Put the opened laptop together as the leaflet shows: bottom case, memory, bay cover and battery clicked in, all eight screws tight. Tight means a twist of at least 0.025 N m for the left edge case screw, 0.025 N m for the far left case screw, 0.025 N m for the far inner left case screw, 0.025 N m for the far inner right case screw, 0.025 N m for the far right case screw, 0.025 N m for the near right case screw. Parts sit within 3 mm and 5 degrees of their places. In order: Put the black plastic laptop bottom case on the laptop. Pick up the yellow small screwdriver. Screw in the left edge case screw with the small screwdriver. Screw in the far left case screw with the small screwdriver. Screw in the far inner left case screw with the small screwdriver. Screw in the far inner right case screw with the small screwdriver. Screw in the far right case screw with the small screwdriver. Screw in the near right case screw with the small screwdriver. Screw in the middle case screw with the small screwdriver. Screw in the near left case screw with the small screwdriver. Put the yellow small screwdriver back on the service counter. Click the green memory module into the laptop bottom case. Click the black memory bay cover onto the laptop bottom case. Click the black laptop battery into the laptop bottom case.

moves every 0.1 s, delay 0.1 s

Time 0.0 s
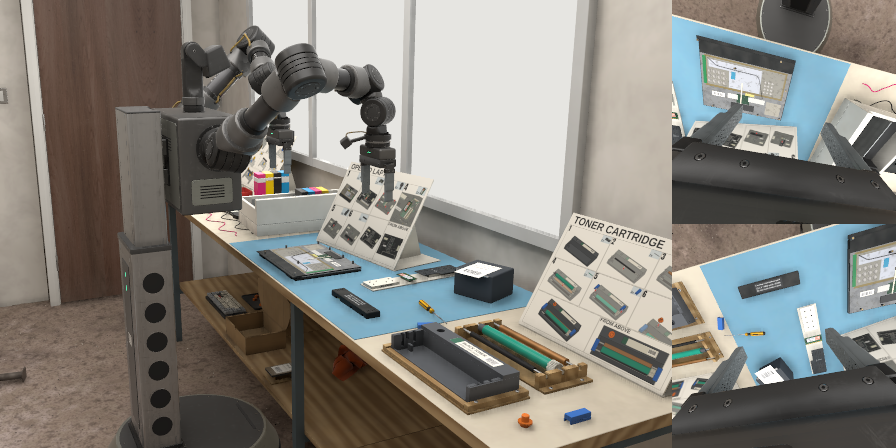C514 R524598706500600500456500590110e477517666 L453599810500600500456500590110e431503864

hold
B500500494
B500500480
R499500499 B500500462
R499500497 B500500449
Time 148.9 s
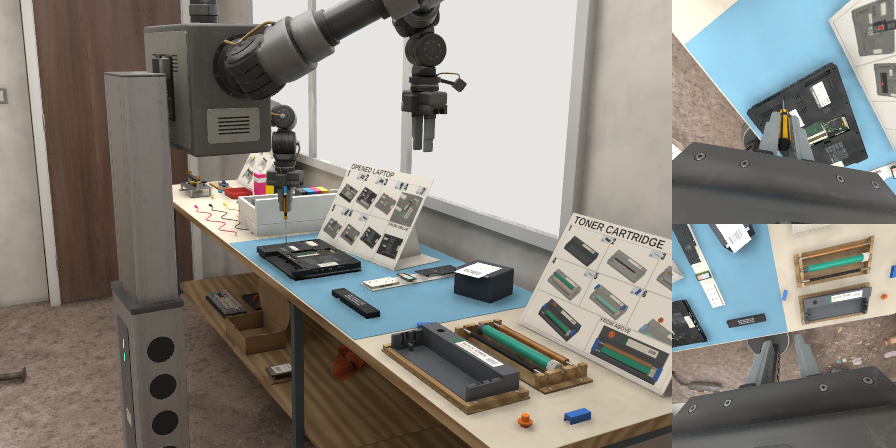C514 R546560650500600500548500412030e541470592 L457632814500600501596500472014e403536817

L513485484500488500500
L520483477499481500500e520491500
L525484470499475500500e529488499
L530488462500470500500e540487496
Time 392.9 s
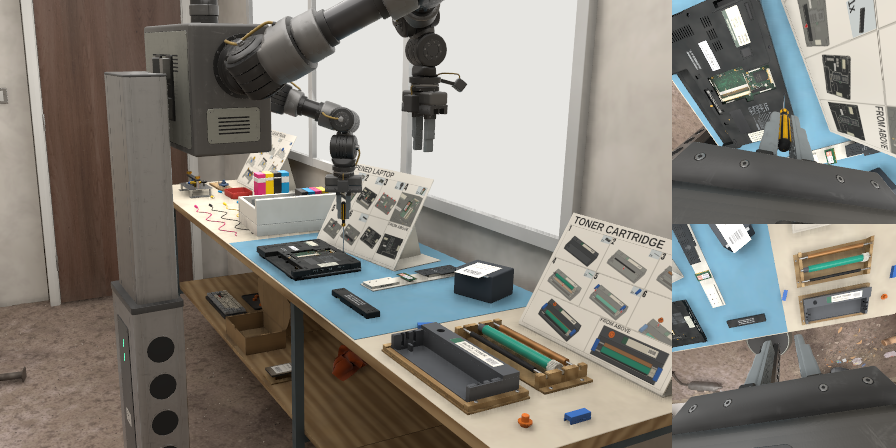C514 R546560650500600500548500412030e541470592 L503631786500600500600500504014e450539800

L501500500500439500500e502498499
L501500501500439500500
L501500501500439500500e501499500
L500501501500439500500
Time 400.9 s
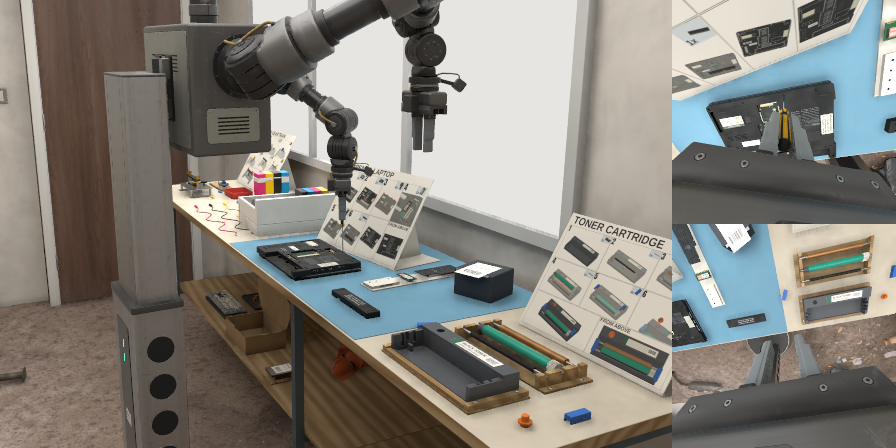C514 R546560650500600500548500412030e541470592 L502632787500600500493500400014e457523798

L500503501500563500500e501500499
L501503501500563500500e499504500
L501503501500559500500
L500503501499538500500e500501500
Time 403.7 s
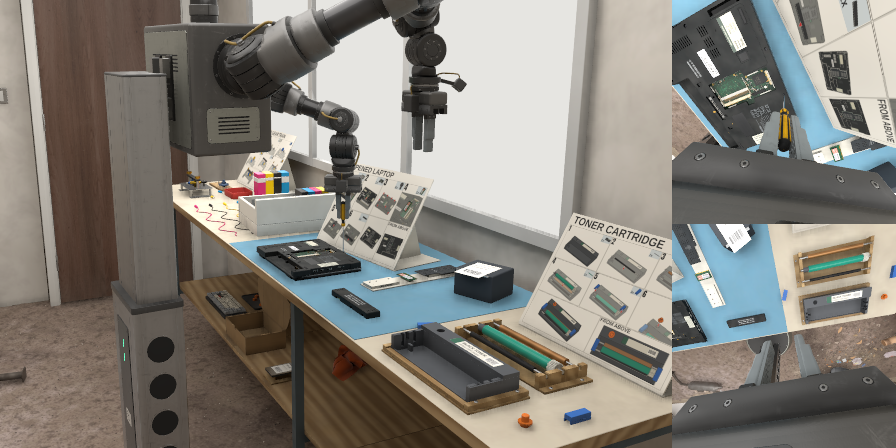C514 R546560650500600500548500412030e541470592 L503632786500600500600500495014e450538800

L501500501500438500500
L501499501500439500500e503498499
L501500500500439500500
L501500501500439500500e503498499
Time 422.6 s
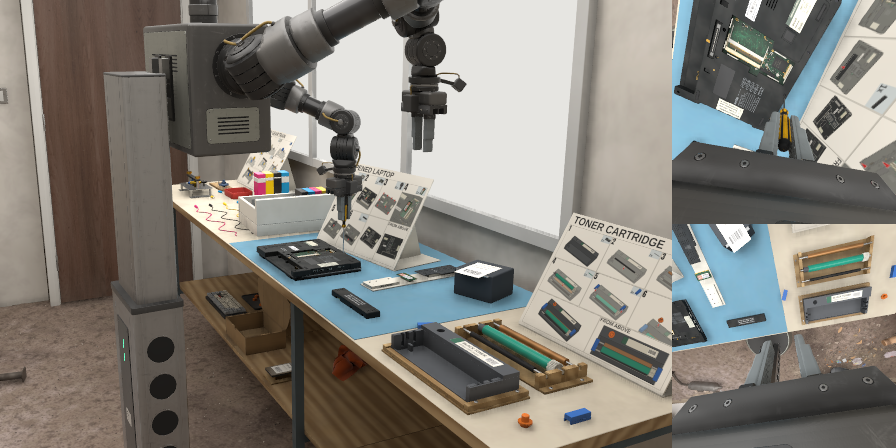C514 R546560650500600500548500412030e541470592 L504633786500600501580500560014e452535799

L498503500499554500500
L498503499500555500500
L498503499500555500500
L498503501499547500500
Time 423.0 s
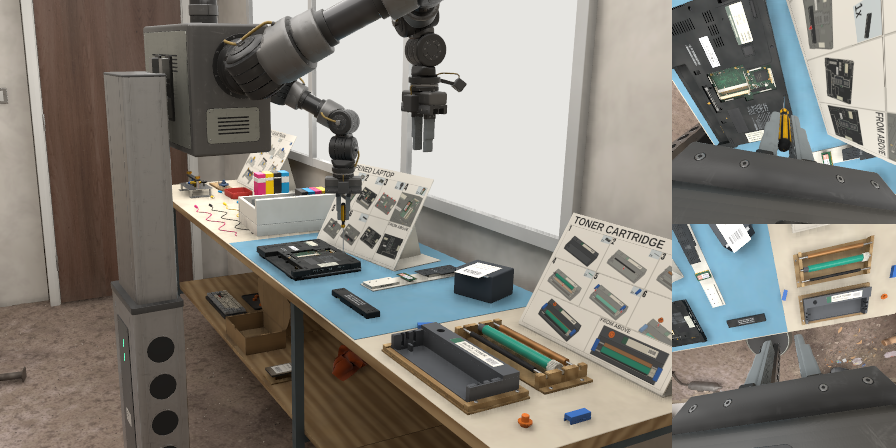C514 R546560650500600500548500412030e541470592 L503633786500600501599500489014e453531800

L499503501499533500500
L499503501499523500500
L499503499500519500500
L500503499500519501500
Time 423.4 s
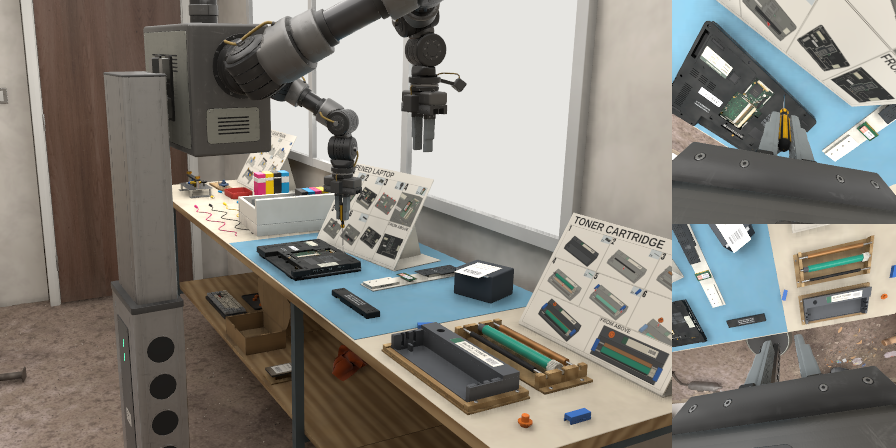C514 R546560650500600500548500412030e541470592 L503633786500600500582500442014e454528800

L500503499500519501500
L499503501499523500500
L499503501499535500500
L499503501499546500500
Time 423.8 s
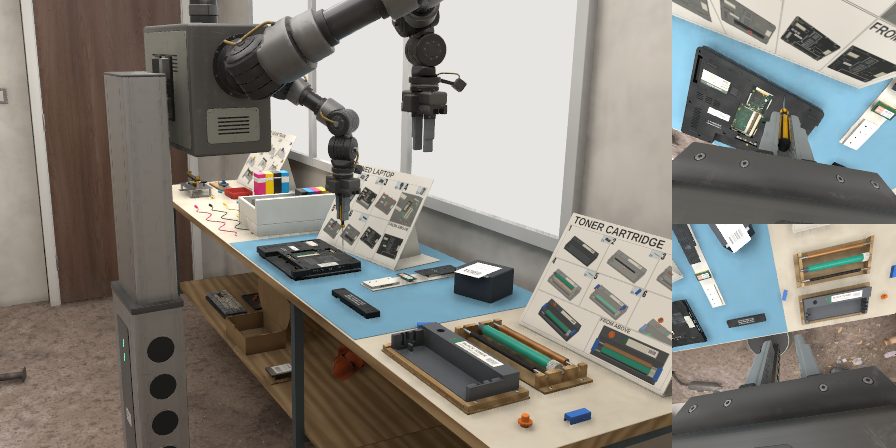C514 R546560650500600500548500412030e541470592 L503633786500600501563501422014e455527799

L499503501500553500500
L499503500500551500500
L500503500500540501500
L500503501499528501500
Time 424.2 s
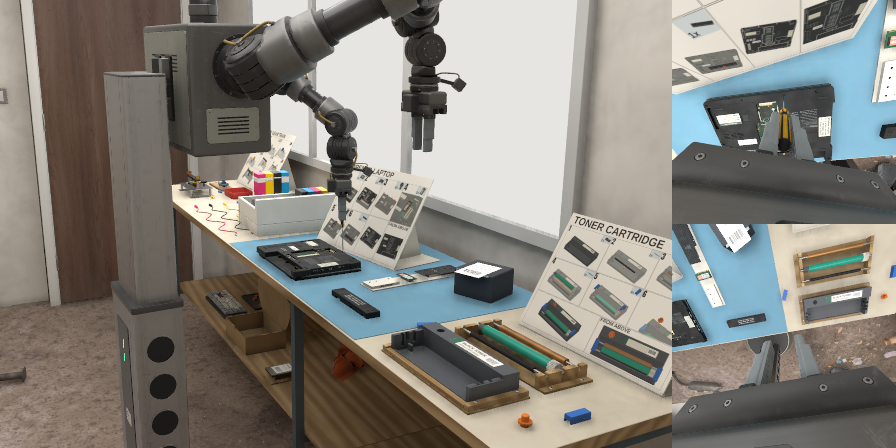C514 R546560650500600500548500412030e541470592 L502633787501600501502501400014e457523798

L500503501499521501500
L499503501499519500500
L499503500500519500500
L499503500500518500500
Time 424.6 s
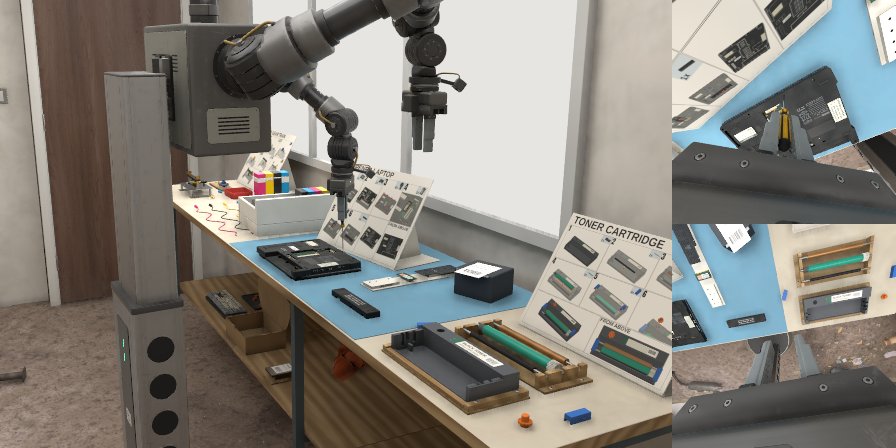C514 R546560650500600500548500412030e541470592 L502633787500600500468500405014e458521797

L501503500500528501500
L501503502499542501500
L500503502499551500500
L500503500500553500500
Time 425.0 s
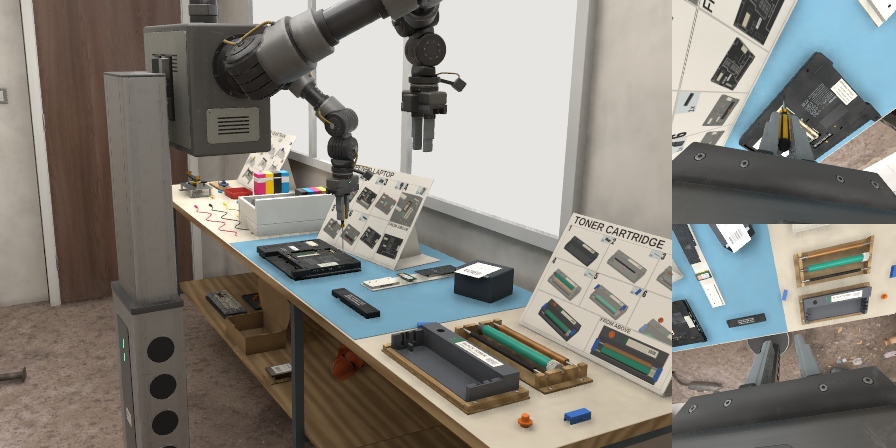C514 R546560650500600500548500412030e541470592 L503633787500600500434500425014e460519796

L500500500500490500500
hold
hold
hold
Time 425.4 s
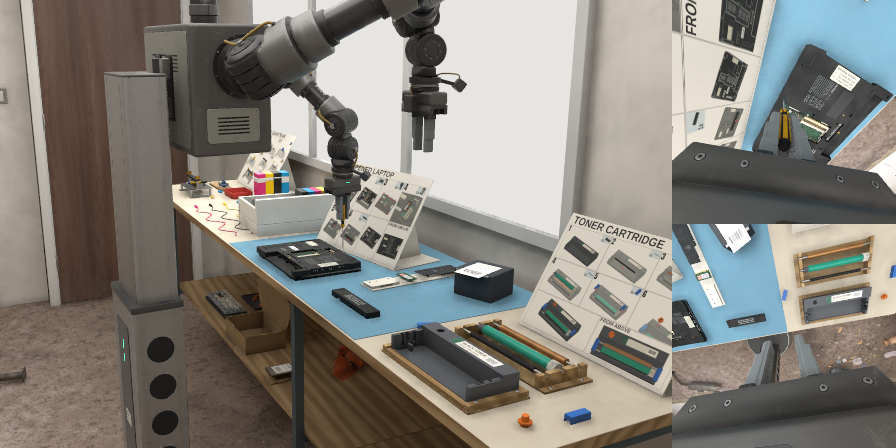C514 R546560650500600500548500412030e541470592 L503633787500600500427500431014e460518796

hold
L499499500
L499497498501496500500e497503503
L500497498501477500500e489515508
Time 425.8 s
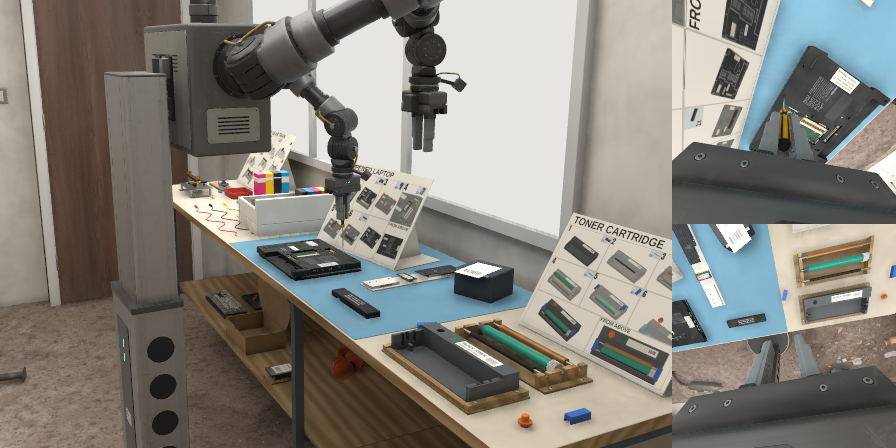C514 R546560650500600500548500412030e541470592 L502632788500600500428500431014e460518796

L499499499500456500500
L499500500500443500500
L500500499500441500500
L500500498500441500500
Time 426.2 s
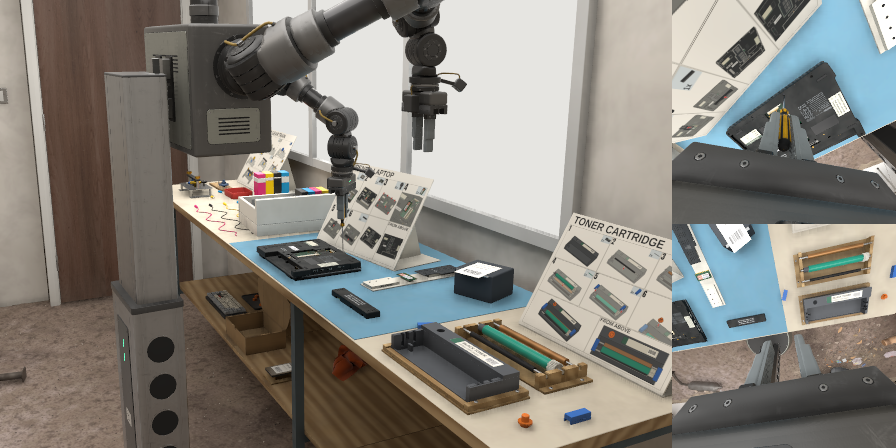C514 R546560650500600500548500412030e541470592 L502632787500600500471500404014e455524799

L500500498500441500500
L501500498500440500500
L501500500500441500500
L501500499500441500500
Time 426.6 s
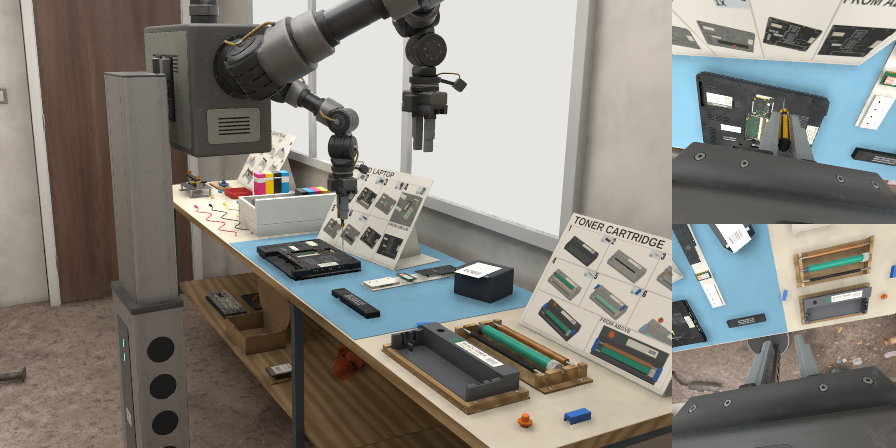C514 R546560650500600500548500412030e541470592 L503632786500600500552500414014e453530800

L501500499500440500500e499507499
L502500498501440500500
L502500499500441500500
L501500500500441500500
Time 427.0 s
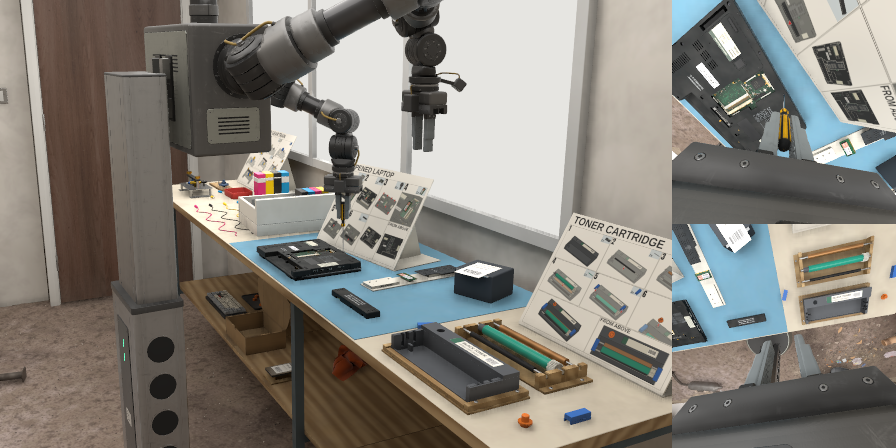C514 R546560650500600500548500412030e541470592 L503632786500600500598500481014e452534800

L501500502500440500500
L501500502500440500500e497508499
L501501501500441500500
L501500501500440500500e500502499
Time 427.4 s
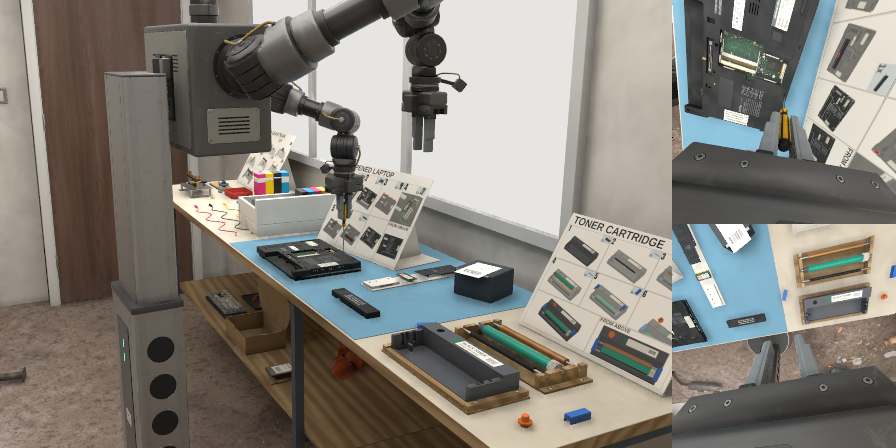C514 R546560650500600500548500412030e541470592 L504632786500600500581500559014e450539800

L501501500500441500500
L500500501500440499500e499500501
L499501501500445500500e500498501
L500501502500463500500
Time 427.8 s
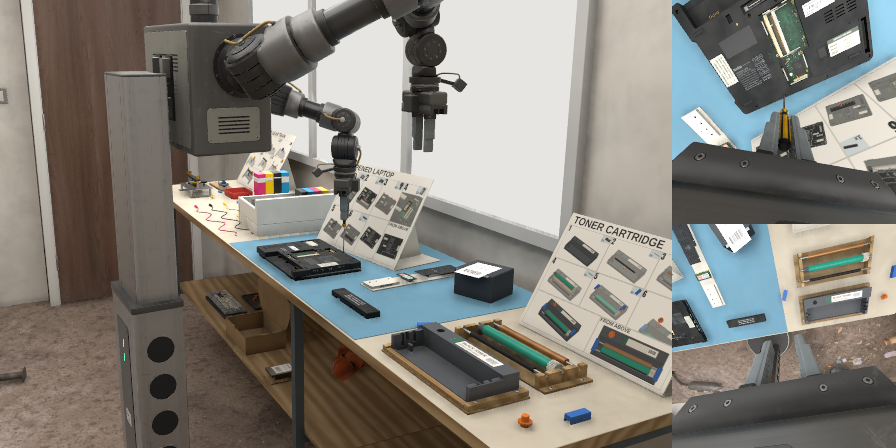C514 R546560650500600500548500412030e541470592 L504632787500600500510500599014e450541799

L500503501
hold
hold
hold
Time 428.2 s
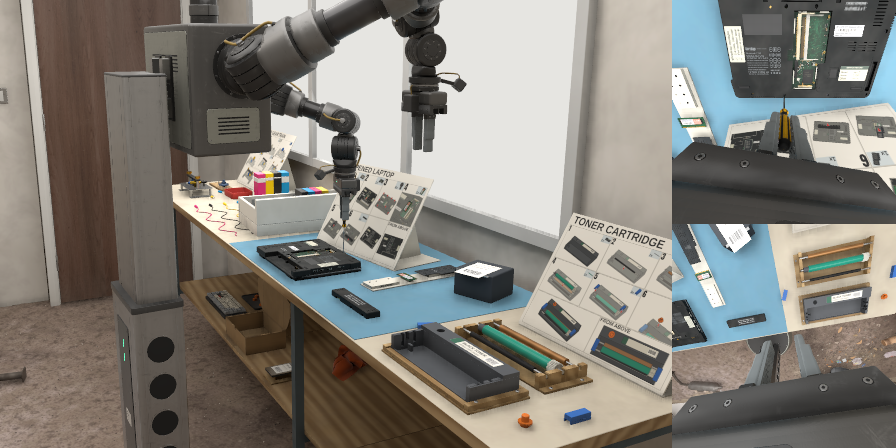C514 R546560650500600500548500412030e541470592 L504633787500600500478500597014e450540799

hold
hold
L500502500
L500503500500502500500
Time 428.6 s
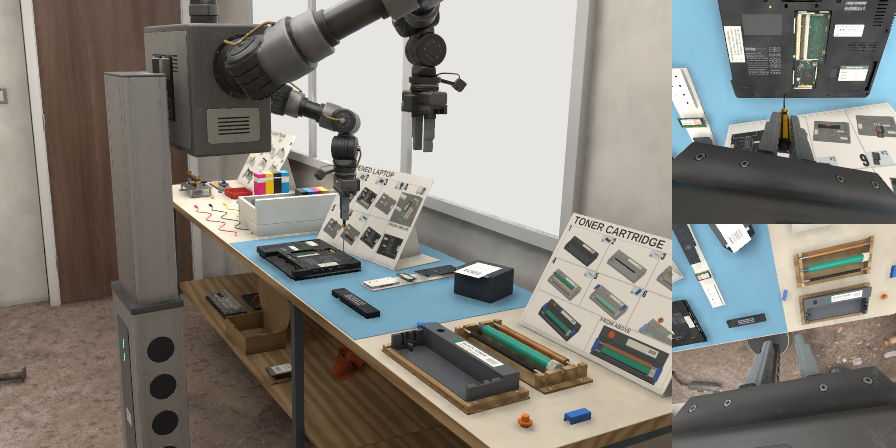C514 R546560650500600500548500412030e541470592 L504633787500600500478500597014e450540799

L500503500500505500500
L500503500500510500500
L500503500500515500500
L500503499500521500500
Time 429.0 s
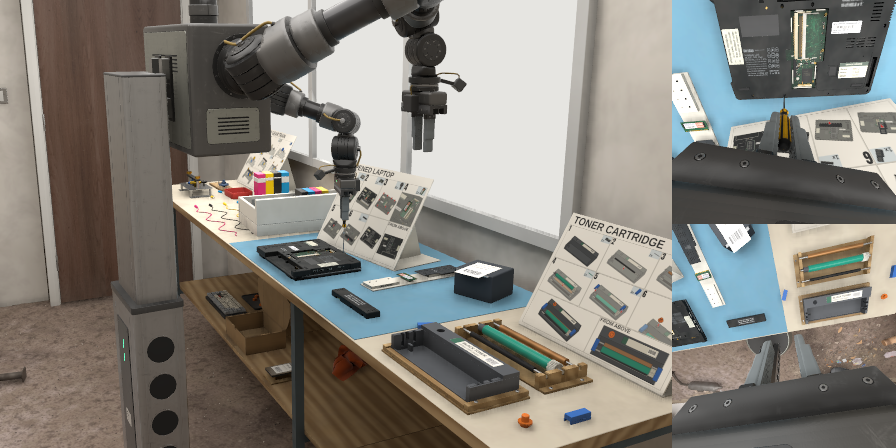C514 R546560650500600500548500412030e541470592 L504633787499600500484500599014e450540799

L499503499500526499500
L499503499500529499500
L500503499500529500500
L501503499500530501500
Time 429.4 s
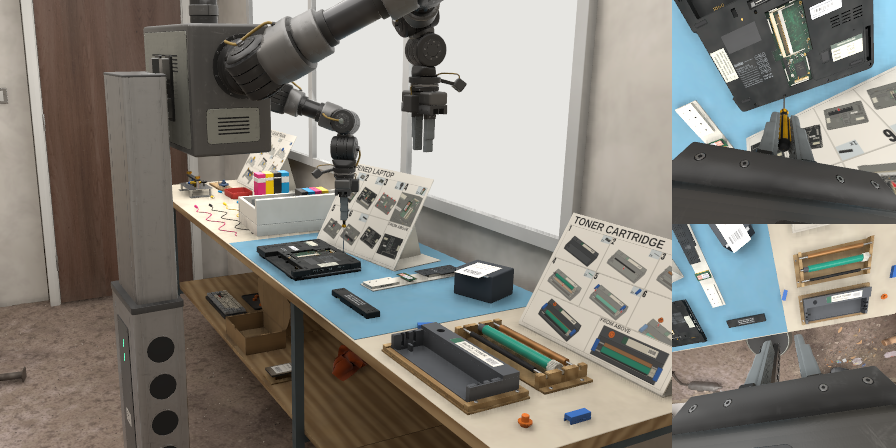C514 R546560650500600500548500412030e541470592 L504633787500600501517499599014e450539800

L499503499500530500500
L499503499500530500500
L499503500499530500500
L499503501499529500500
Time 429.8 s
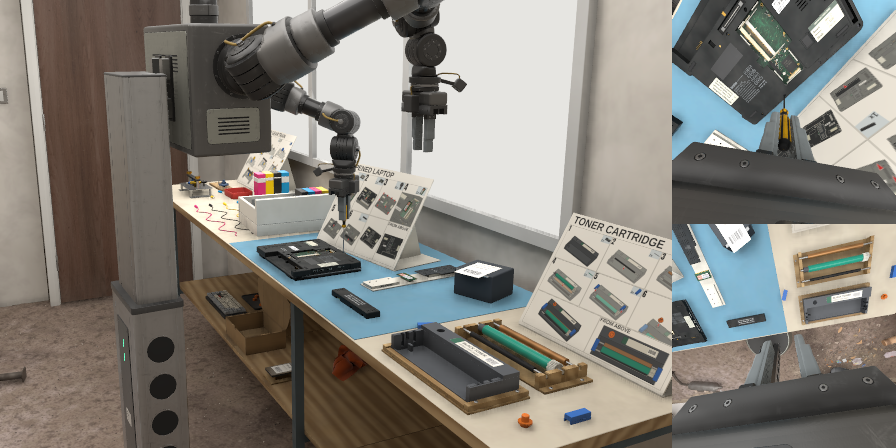C514 R546560650500600500548500412030e541470592 L504633786500600501555499584014e451537800

L499502501499529500500
L499503500500526500500
L499503499501518500500
L500503500500513500500
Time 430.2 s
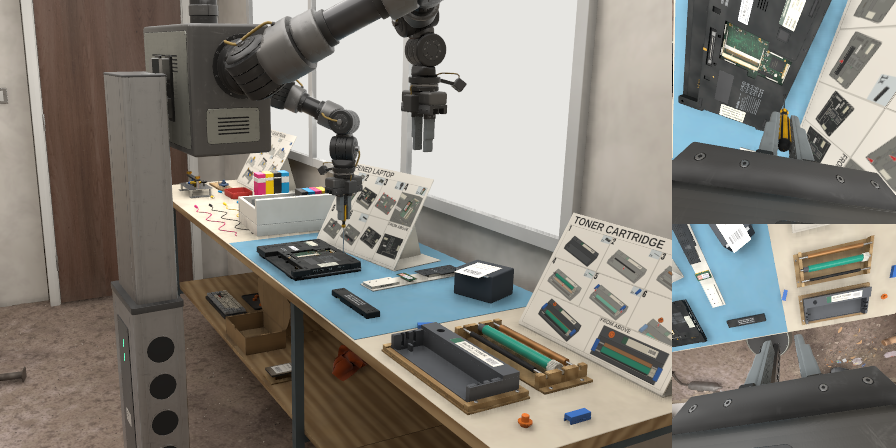C514 R546560650500600500548500412030e541470592 L504633786500600500583500556014e452535800

L501502500500511501500
L500500500500496500500
hold
hold
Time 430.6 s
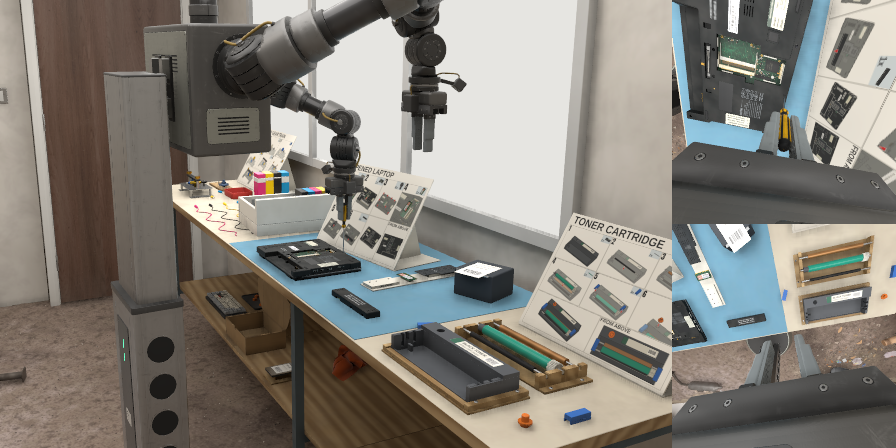C514 R546560650500600500548500412030e541470592 L504633786500600501588500548014e452534799

hold
hold
hold
L501497499
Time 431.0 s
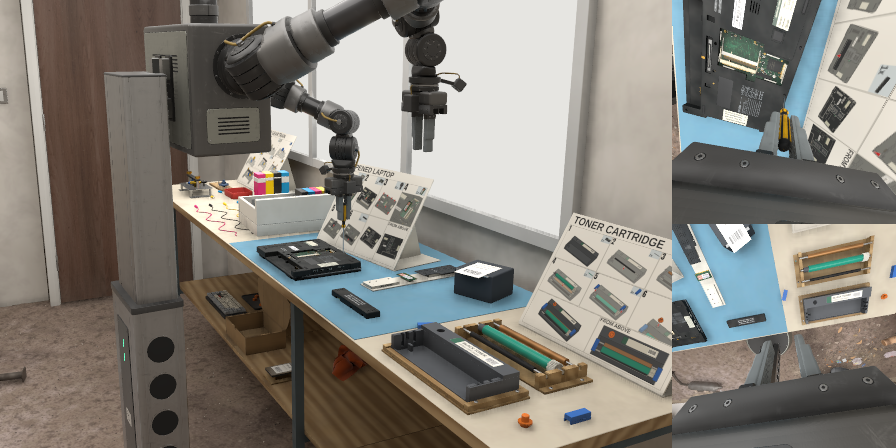C514 R546560650500600500548500412030e541470592 L503633786500600501585499552014e452535800

L502493496500499500500
L504488490500495500500
L505485482500491500500
L508484474499486500500
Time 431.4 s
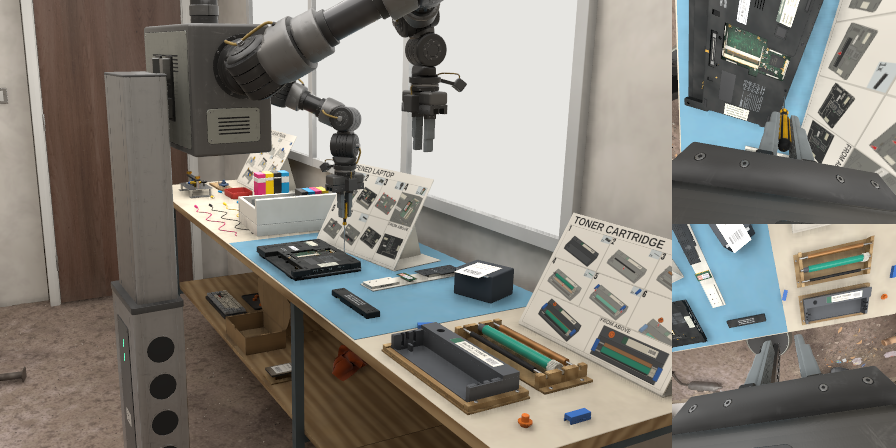C514 R546560650500600500548500412030e541470592 L505629784500600501583499556014e452534800

L510484466499480500500e516496489
L514487459499472501500e523494482
L515491452500466500500e528491477
L516496449500462500500e530494472
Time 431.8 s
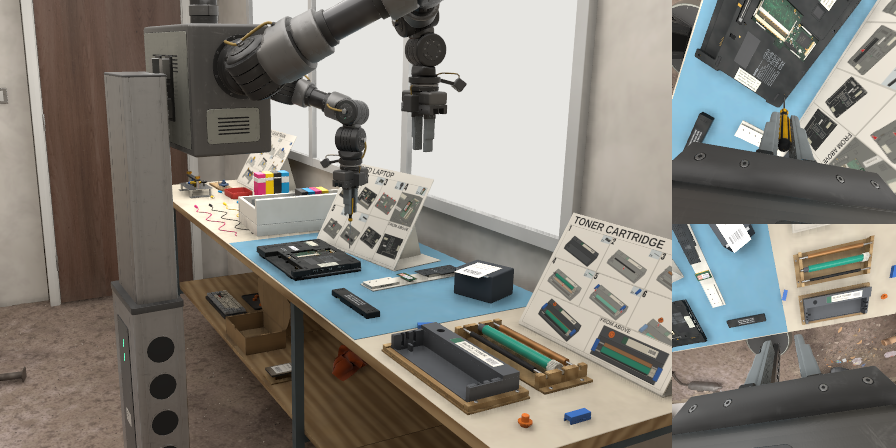C514 R546560650500600500548500412030e541470592 L509624769500600500561500579014e458532796

L515499449500460500500e529495470
L516501451499460500500e527502468
L514503455499464500500e525503468
L513507458499470500500e522506468
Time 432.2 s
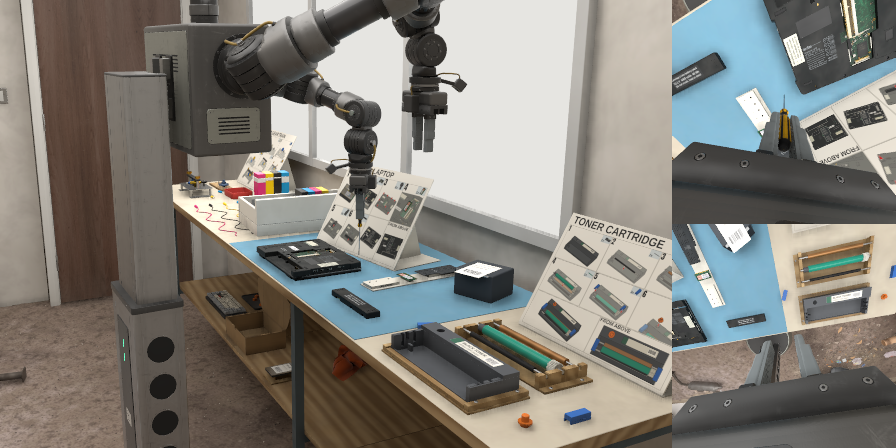C514 R546560650500600500548500412030e541470592 L516623749500600500511500599014e470530784

L512510463500477500500e518509469
L510514469500484500500e514513472
L508515475500490500500
L505515482500495499500
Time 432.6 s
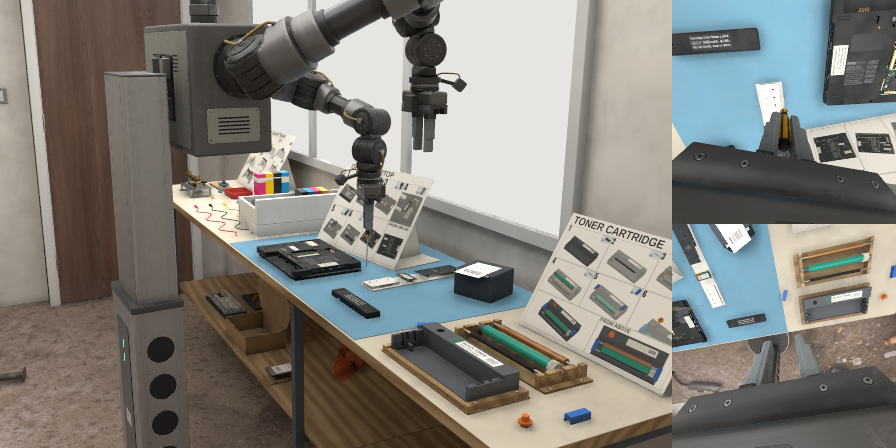C514 R546560650500600500548500412030e541470592 L520628735500600500482500598014e477533771

L503512487
L502509492500500500500
L502505495
L501503497
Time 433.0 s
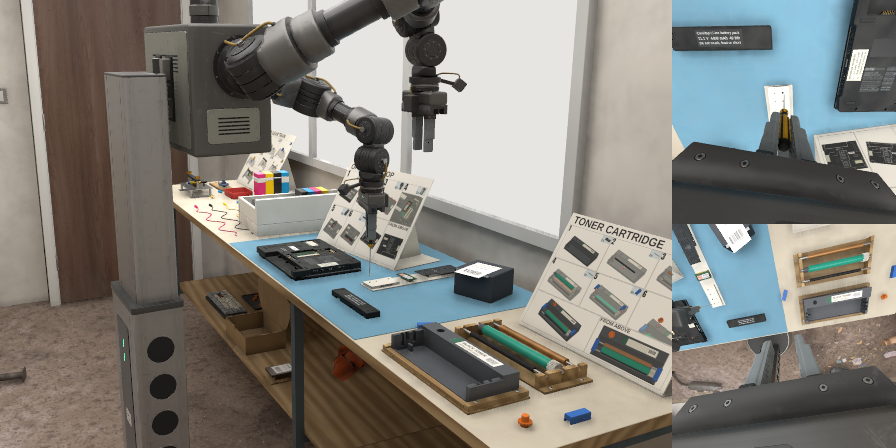C514 R546560650500600500548500412030e541470592 L522633730500600500479500598014e480538765

L500501499
hold
hold
hold
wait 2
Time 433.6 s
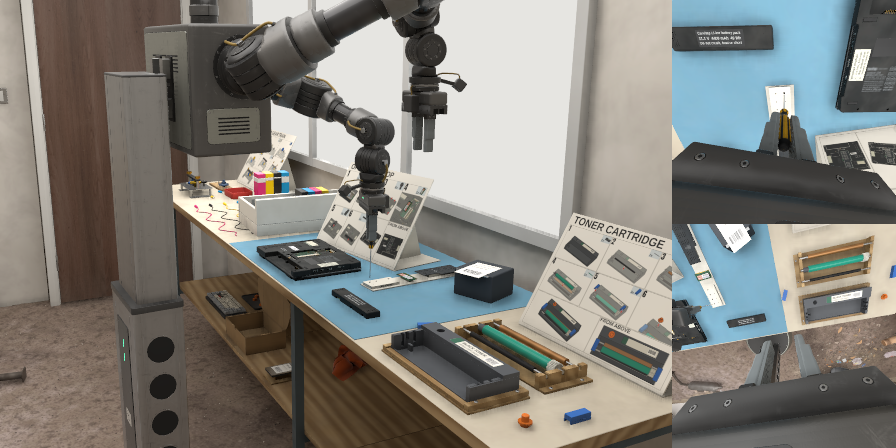C514 R546560650500600500548500412030e541470592 L522633729500600500479500598014e480538764

L500503500
L500507500
L499508500
L500506500
L500504500
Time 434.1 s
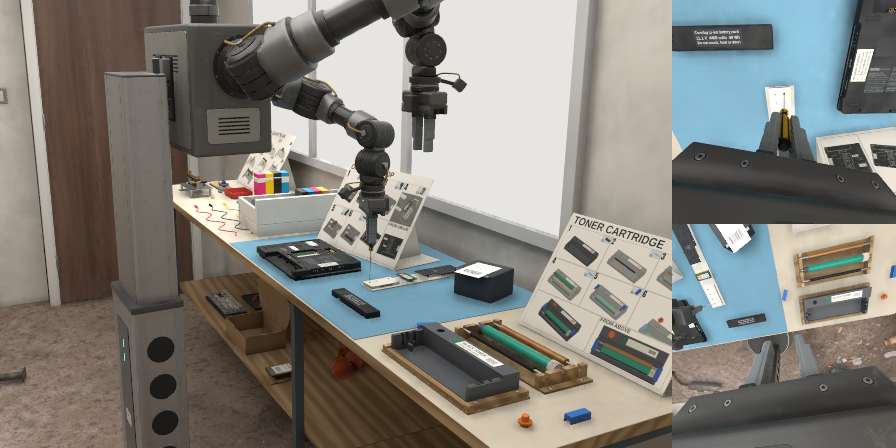C514 R546560650500600500548500412030e541470592 L522635729500600500479500598014e480540763

L500503500
hold
hold
L500499500
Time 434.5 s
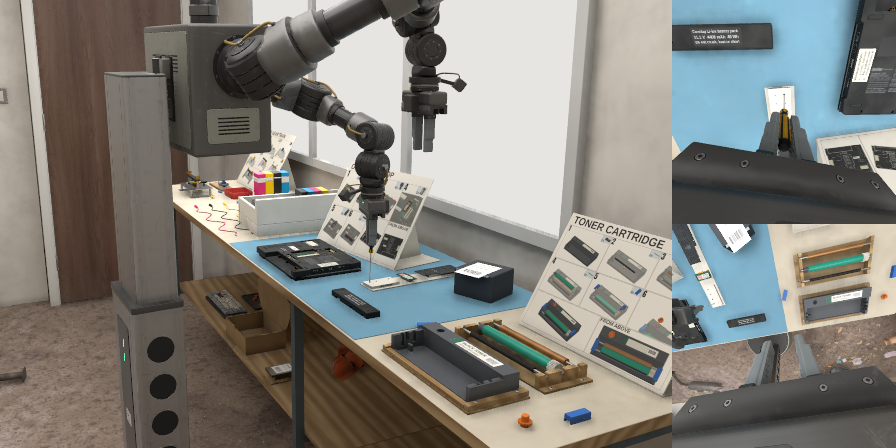C514 R546560650500600500548500412030e541470592 L522636729500600500479500598014e480540763

L500496500
L500493500
L500490500
L499490500
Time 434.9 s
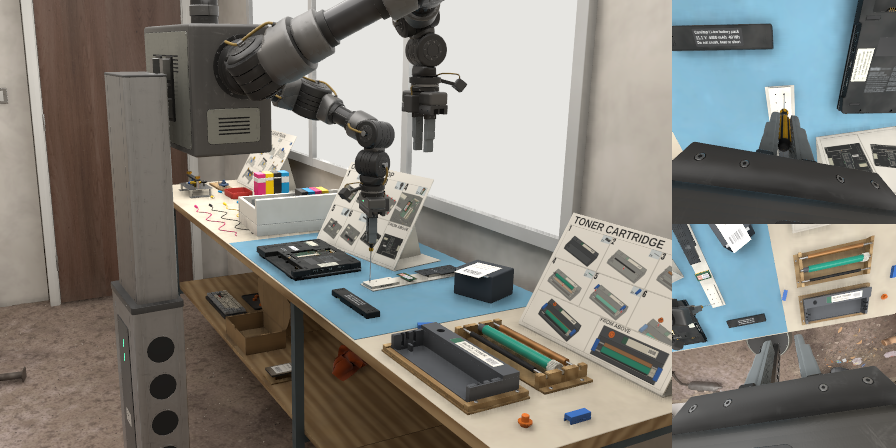C514 R546560650500600500548500412030e541470592 L522634729500600500479500598014e480540764

L499491500
hold
hold
hold
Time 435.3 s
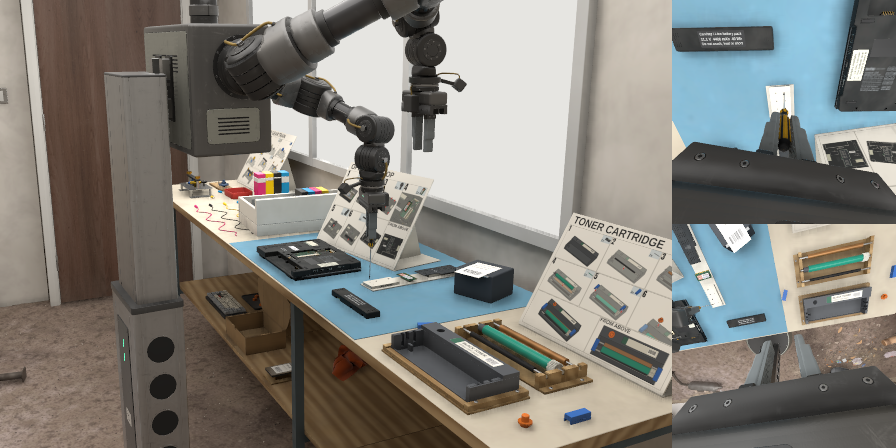C514 R546560650500600500548500412030e541470592 L522632729500600500479500598014e480538765

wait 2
L499496502
L499492504
L498488511
L495486518
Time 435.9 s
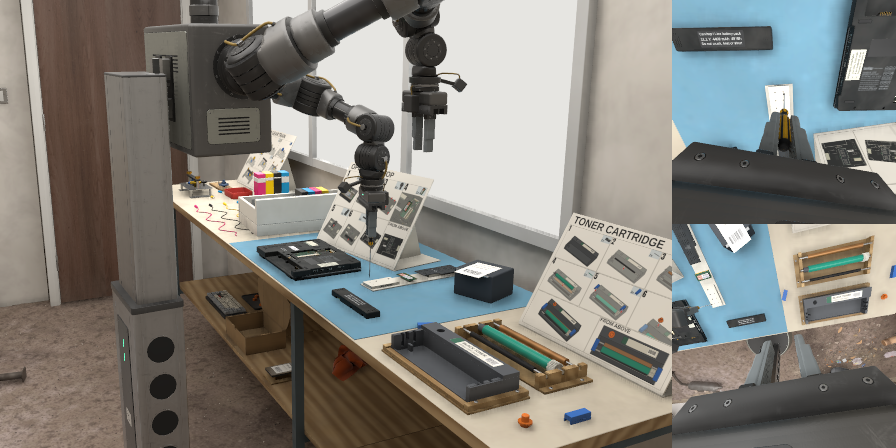C514 R546560650500600500548500412030e541470592 L522630730500600500479500598014e479537766

L492486528e490486525
L490487535500501500500
L489490543
L488493548
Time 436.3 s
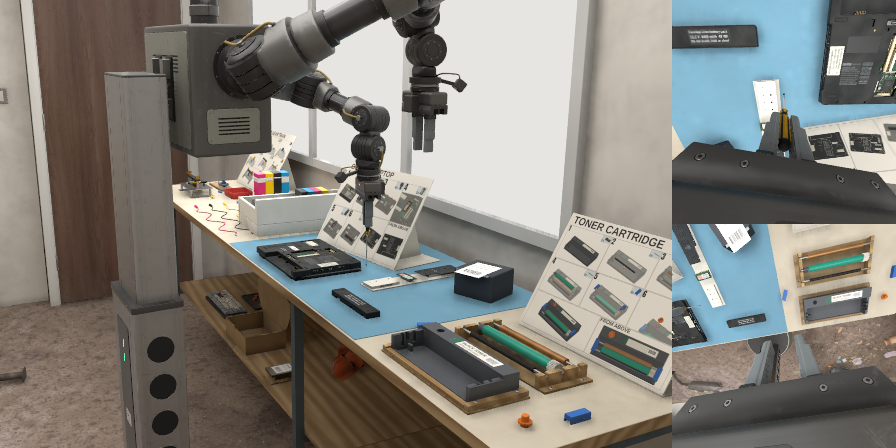C514 R546560650500600500548500412030e541470592 L519625740500600500480500598014e476532775

L488499548
L489503544
L489507539500501500500
L491509532e486501515
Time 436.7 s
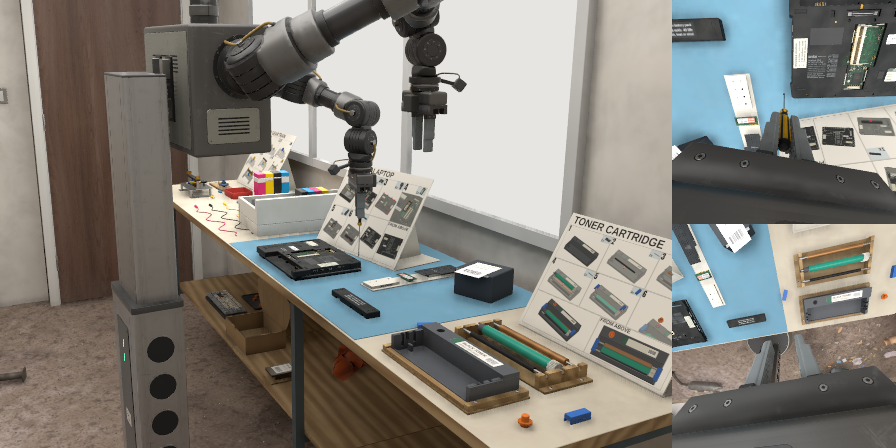C514 R546560650500600500548500412030e541470592 L514624759500600500480500598014e467530787

L493510525e490501510
L496509517
L497507511
L499504506
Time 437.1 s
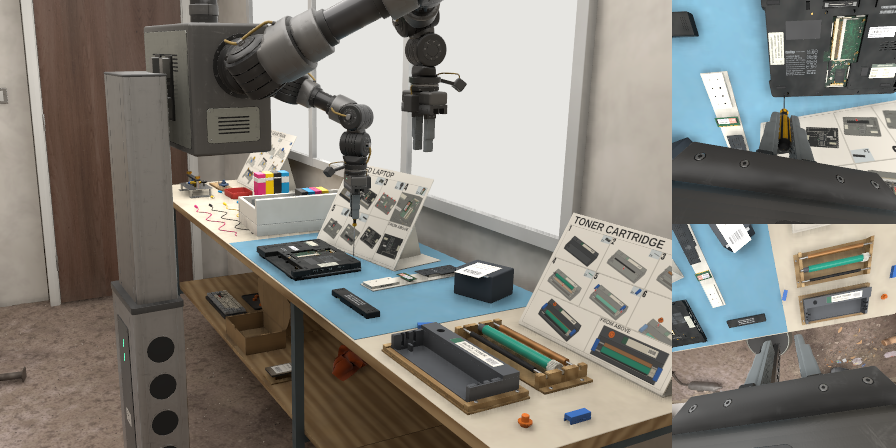C514 R546560650500600500548500412030e541470592 L511628770500600500481500598014e462531792

L499502503
hold
hold
L500500499
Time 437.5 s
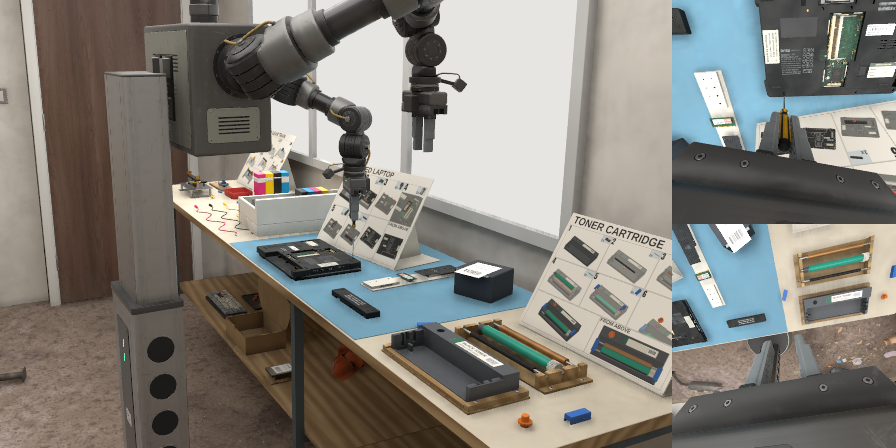C514 R546560650500600500548500412030e541470592 L511629772500600500481500598014e461532793

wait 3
L500501500
L500502500
L500503500
hold
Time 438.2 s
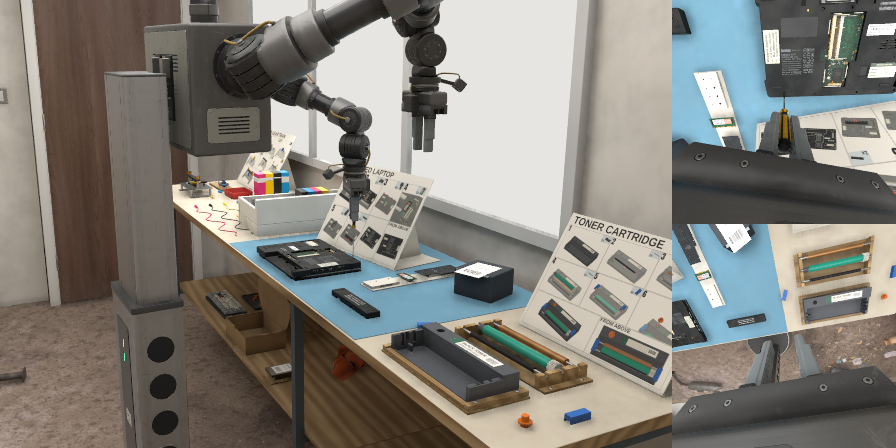C514 R546560650500600500548500412030e541470592 L511629771500600500481500598014e461532792

L500501500
L500501500
hold
hold
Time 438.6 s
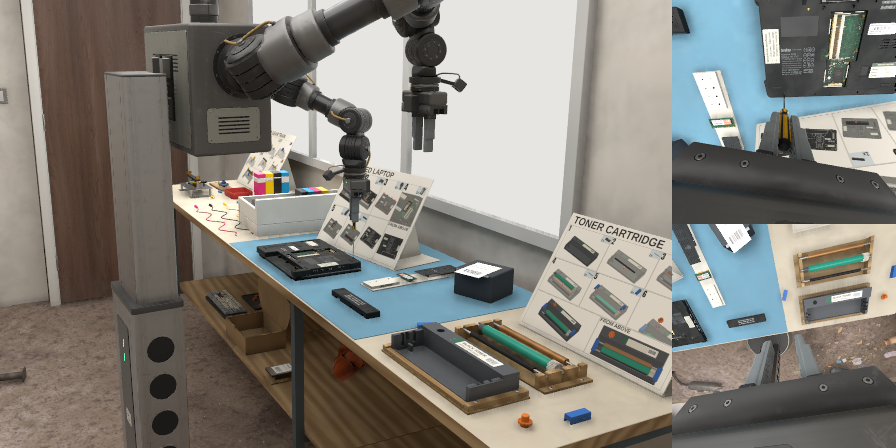C514 R546560650500600500548500412030e541470592 L511630771500600500481500598014e461532792

hold
hold
L499500499
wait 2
L500501500
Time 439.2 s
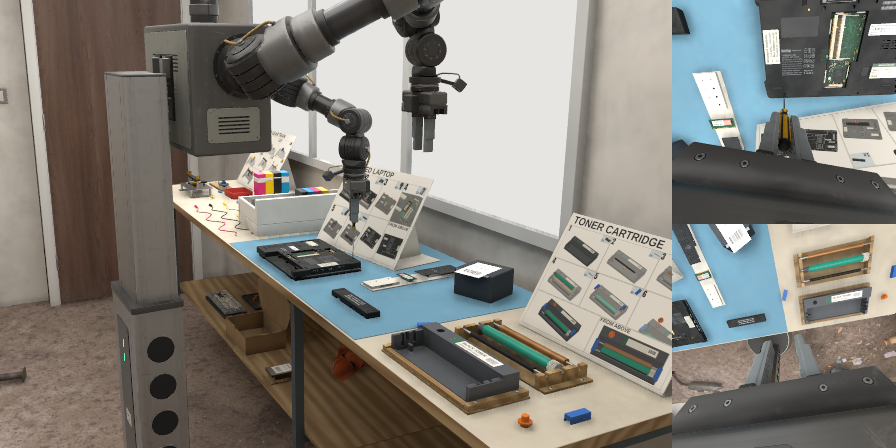C514 R546560650500600500548500412030e541470592 L511630771500600500481500598014e461533792

hold
L500501500
hold
L500501500
